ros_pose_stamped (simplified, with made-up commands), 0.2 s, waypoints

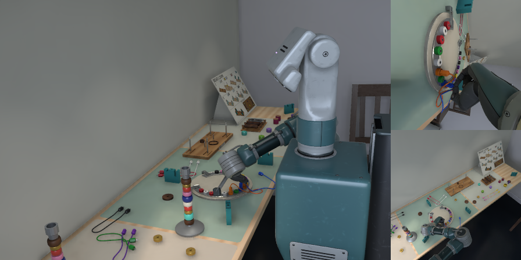R 341 -527 45, -42 -61 -67, 81 -58 1, 0, tips 17 39 106, 19 49 108, 7 45 63, -10 43 55, -22 42 50. Base. Camera -5 764 699, 36 -88 -32, -93 -36 -6
pose: {position: {x: 0.3411, y: -0.5272, z: 0.0450}, orientation: {x: 0.814, y: 0.417, z: -0.356, w: 0.189}}
gripper: {position: 0.0000}
thumb: {thumb_x: 0.0172, thumb_y: 0.0388, thumb_z: 0.1062}
index: {index_x: 0.0195, index_y: 0.0489, index_z: 0.1076}
middle: {middle_x: 0.0067, middle_y: 0.0448, middle_z: 0.0626}
ring: {ring_x: -0.0099, ring_y: 0.0428, ring_z: 0.0554}
little: {little_x: -0.0220, little_y: 0.0421, little_z: 0.0502}
base: {forward: 0.0000, left: 0.0000, turn_left: 0.000}

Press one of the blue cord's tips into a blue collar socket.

pose: {position: {x: 0.3405, y: -0.5266, z: 0.0395}, orientation: {x: 0.813, y: 0.418, z: -0.358, w: 0.188}}
thumb: {thumb_x: 0.0222, thumb_y: 0.0642, thumb_z: 0.0877}
index: {index_x: 0.0255, index_y: 0.0264, index_z: 0.0862}
middle: {middle_x: 0.0066, middle_y: 0.0448, middle_z: 0.0627}
ring: {ring_x: -0.0100, ring_y: 0.0428, ring_z: 0.0552}
little: {little_x: -0.0216, little_y: 0.0421, little_z: 0.0503}
